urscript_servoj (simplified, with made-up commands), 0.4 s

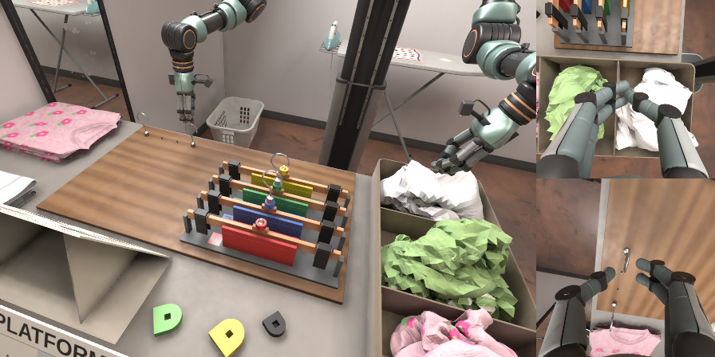R joints 11 38 69 37 -84 -28, 452 -521 952, -1 0 -100, 96 27 -1, 28, tips 0 -23 145, 12 22 147, -12 22 146. L joints 33 5 68 30 -100 3, 589 180 1046, 0 -42 -91, -100 0 0, 0, tips 0 6 144, 12 -3 146, -12 -3 146. Torso joints 937. Base. Camera 1177 -66 1397, -74 -18 -64, -29 96 6
right: servoj([0.1959, 0.6570, 1.2015, 0.6439, -1.4733, -0.4931])
right: rq_move(199)
right: set_thumb([0.000, -0.023, 0.145])
right: set_index([0.012, 0.022, 0.147])
right: set_middle([-0.012, 0.022, 0.146])
left: servoj([0.5696, 0.0881, 1.1815, 0.5153, -1.7412, 0.0440])
left: rq_move(255)
left: set_thumb([0.000, 0.006, 0.144])
left: set_index([0.012, -0.003, 0.146])
left: set_middle([-0.012, -0.003, 0.146])
set_torso([0.937])
set_base([0.000, 0.000, 0.0000])

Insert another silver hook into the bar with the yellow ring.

right: servoj([0.2247, 0.6343, 1.1433, 0.6174, -1.4509, -0.5266])
right: set_thumb([0.000, -0.022, 0.145])
right: set_index([0.012, 0.021, 0.146])
right: set_middle([-0.012, 0.021, 0.146])
left: servoj([0.5684, 0.0891, 1.1815, 0.5161, -1.7411, 0.0437])
left: set_thumb([0.000, 0.005, 0.144])
left: set_index([0.012, -0.002, 0.146])
left: set_middle([-0.012, -0.002, 0.146])
